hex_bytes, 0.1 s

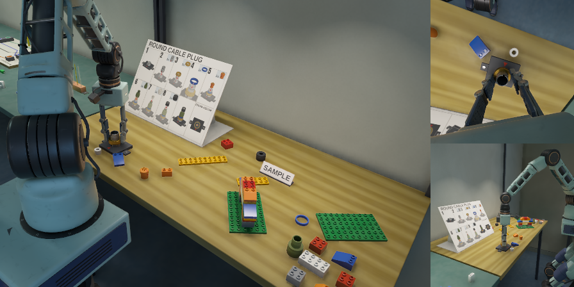R -302 612 1035, -1 100 0, -99 -1 10, 42. Base. Camera 661, 3 52 86, 100 -6 0

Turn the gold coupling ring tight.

8008008008137FDA60BDF800800800
